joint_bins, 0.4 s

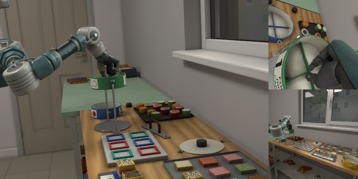R joints 113 122 -89 120 90 -78 -14, 296 -500 1042, -3 -13 -99, 99 14 -5, 1, tips 15 34 125, 16 55 125, 6 45 63, -10 43 56, -22 42 51. Torso joints 681. Base. Camera -722 -1538 1272, 74 65 -18, 65 -76 -7

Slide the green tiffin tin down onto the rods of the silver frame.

132 131 118 129 123 132 127 0 128 128 128 128 128 128 128 128 128 128 128 128 128 128 128 129 128 128 128
